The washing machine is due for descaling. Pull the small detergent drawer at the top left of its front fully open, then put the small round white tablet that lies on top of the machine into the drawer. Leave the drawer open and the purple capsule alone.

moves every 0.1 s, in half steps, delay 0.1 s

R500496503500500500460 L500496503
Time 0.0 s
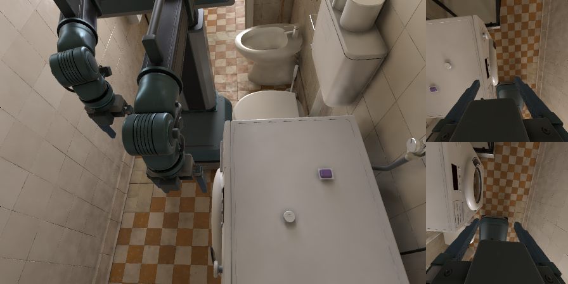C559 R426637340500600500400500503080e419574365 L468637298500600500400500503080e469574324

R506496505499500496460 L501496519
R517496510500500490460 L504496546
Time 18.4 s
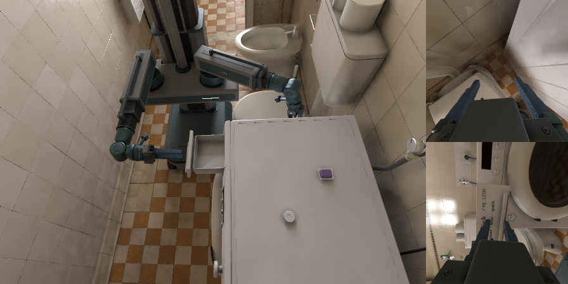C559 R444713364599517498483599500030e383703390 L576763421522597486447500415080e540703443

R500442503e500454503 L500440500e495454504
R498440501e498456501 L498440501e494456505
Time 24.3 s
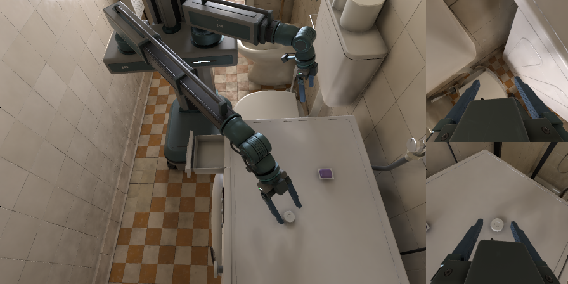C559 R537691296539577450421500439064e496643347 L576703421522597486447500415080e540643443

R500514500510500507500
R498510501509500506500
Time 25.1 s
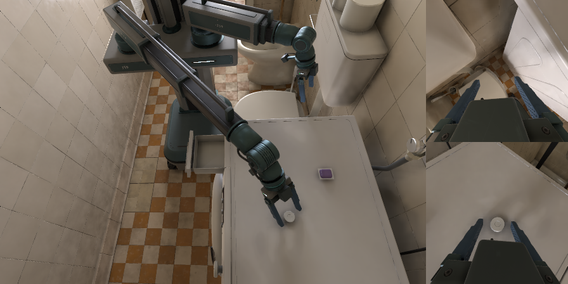C559 R538695295534584457421501439064e500643342 L576703421522597486447500415080e540643443

hold
R500496503500500500460
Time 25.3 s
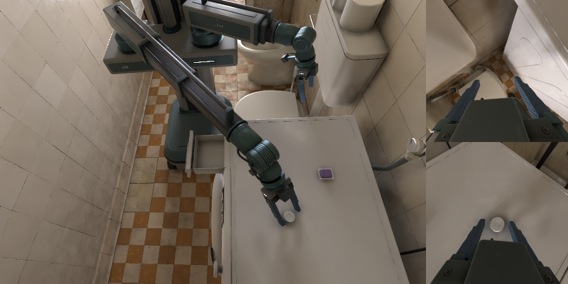C559 R538695295534584457421500438048e500643341 L576703421522597486447500415080e540643443

R498496501500500500460
hold
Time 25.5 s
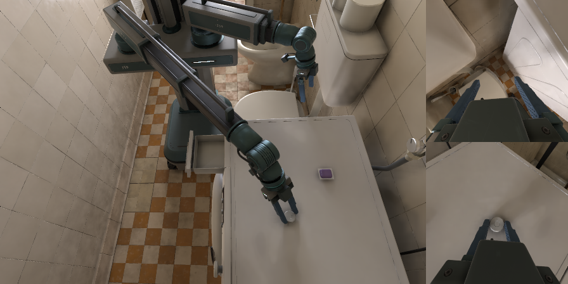C559 R538695295534584457421500439035e500643342 L576703421522597486447500415080e540643443

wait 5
R494486512494502495500
R490476527487502489500
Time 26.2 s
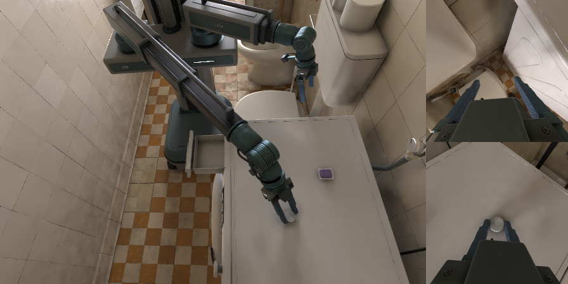C559 R538695295534584457421500438034e501643342 L576703421522597486447500415080e540643443

R476470556485506489500
R464472580486510491500
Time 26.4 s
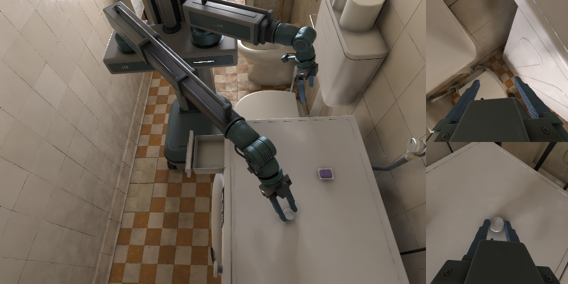C559 R537693298536581453421501439034e498643346 L576703421522597486447500415080e540643443

R453476595487512492500
R447482595492512496500
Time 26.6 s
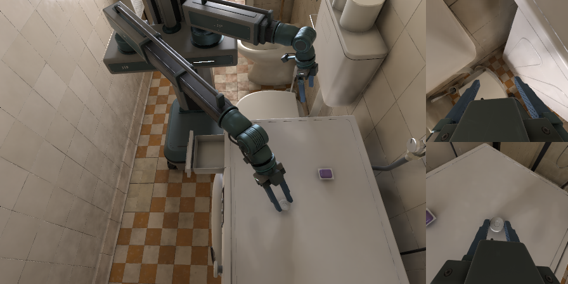C559 R533691306538577448419501442034e493643357 L576703421522597486447500415080e540643443

R445488591496512498500
R441492589497514500500
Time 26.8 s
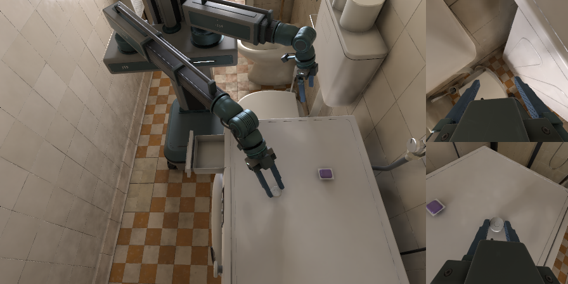C559 R526689318536574443415500447034e485643375 L576703421522597486447500415080e540643443

R435494591499516498500
R433496588500518500500
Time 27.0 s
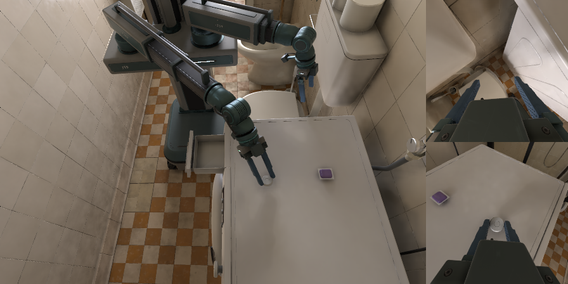C559 R521689325534573441413500450034e483643380 L576703421522597486447500415080e540643443

R426498583500518500500
R424500579501520502500
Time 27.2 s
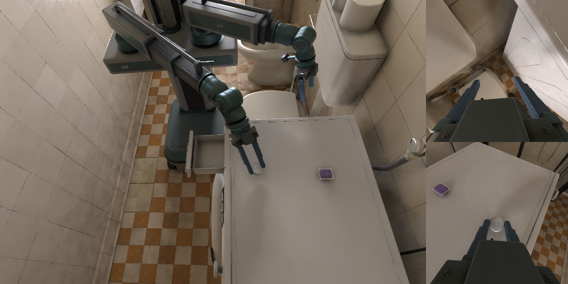C559 R514688334531573439410500456034e477643391 L576703421522597486447500415080e540643443

R419502576503522500500
R414504572504522502500
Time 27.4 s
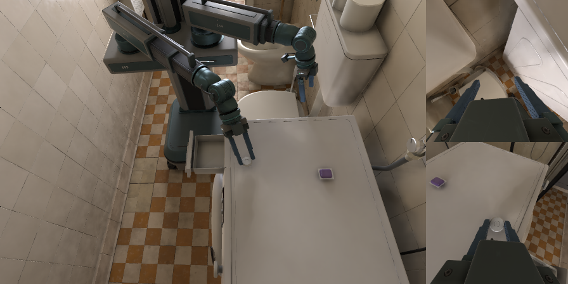C559 R506688343526573437407500462034e472643400 L576703421522597486447500415080e540643443

R409506565507524503500
R407510559508526501500
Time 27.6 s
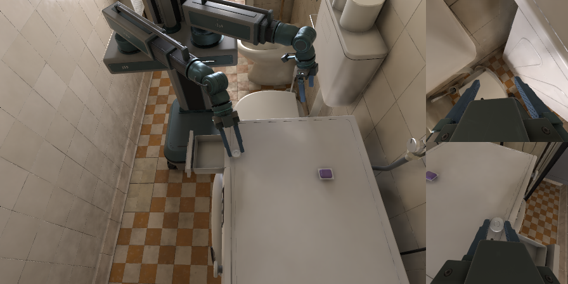C559 R497689350520574436405500470034e466643408 L576703421522597486447500415080e540643443

R405514549511528502500
R409520538515526504500
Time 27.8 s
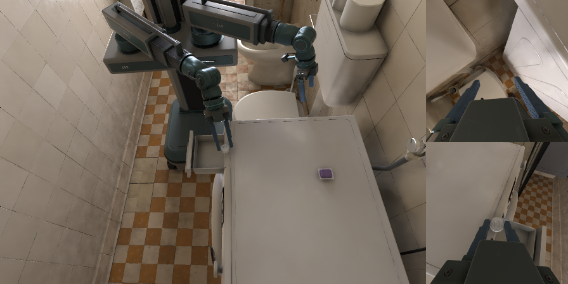C559 R487690356514576436402501479034e460643414 L576703421522597486447500415080e540643443

R439520524517518503500
R469518512516510501500
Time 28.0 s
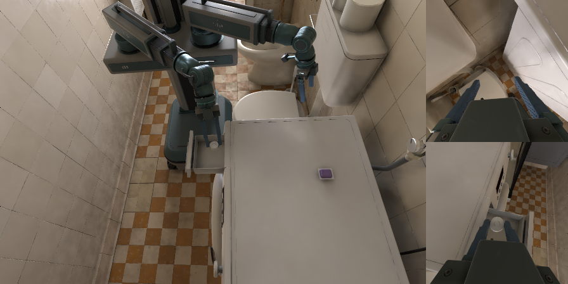C559 R477692360507579439401500489034e455643416 L576703421522597486447500415080e540643443

R488510504
hold
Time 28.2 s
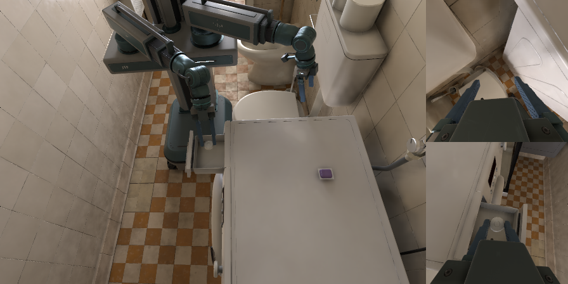C559 R474694362504583444400500493034e454643415 L576703421522597486447500415080e540643443

hold
R498498501500500500500
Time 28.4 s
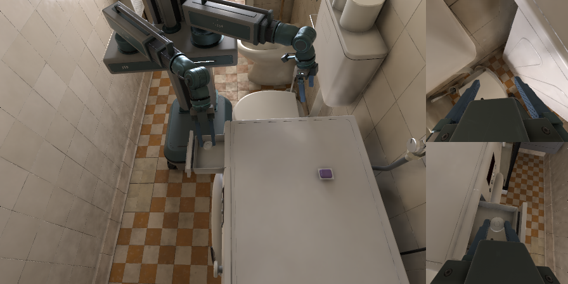C559 R473695362504583445400500493034e453643414 L576703421522597486447500415080e540643443

R498500501 L498498501
R498508501e502510499 L498506501e500510500
R498522501e500524500 L498520501e500524500
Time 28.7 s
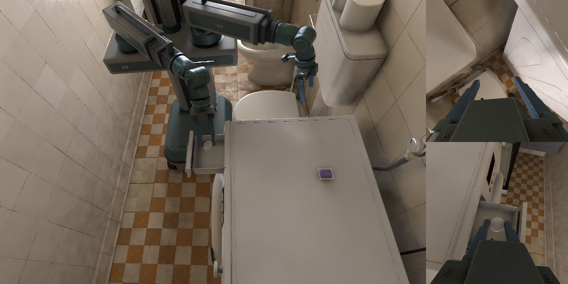C559 R473695362504583445400500493034e454643414 L576703421522597486447500415080e540643443

R500538500e500536497 L498538501e502536499
R500550500e501544494 L498550501e505544496
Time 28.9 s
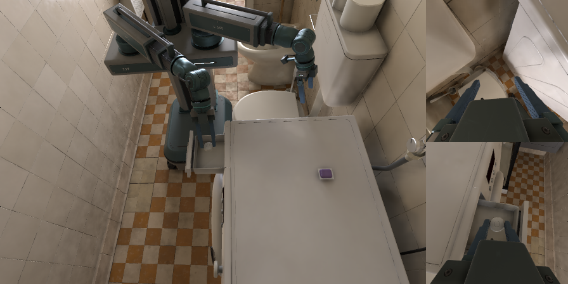C559 R473698362504584445400500493034e454645414 L576706421522597486447500415080e540645443

R498556501e501546492 L500556500e506546495
R498554501e501544494 L500554500e505544496
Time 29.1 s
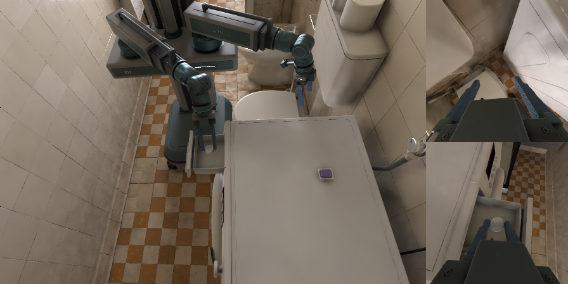C559 R473704362504584446400500493034e454650414 L576712421521597487447500415080e541650443

R498550501e500544497 L498552501e502544499
R498550501e500544500 L498554501e500544500
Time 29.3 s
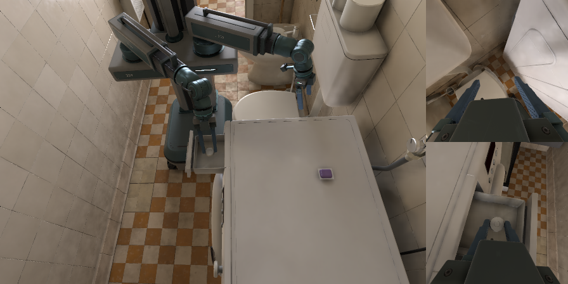C559 R473709362504584447400500493034e454655413 L576717421521597487447500415080e541655443

R498544501e500544503 L498546501e498544501
R498530501e499538506 L498534501e495538504
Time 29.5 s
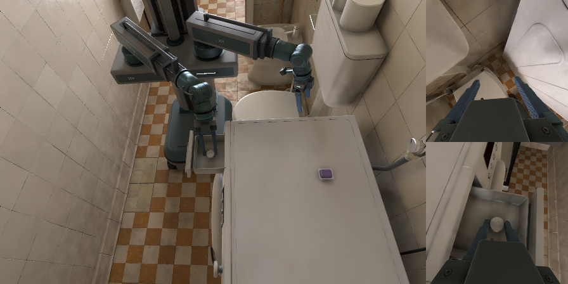C559 R473714362504584446400500493034e454660414 L576722421521597487447500415080e541660443

hold
R498502501
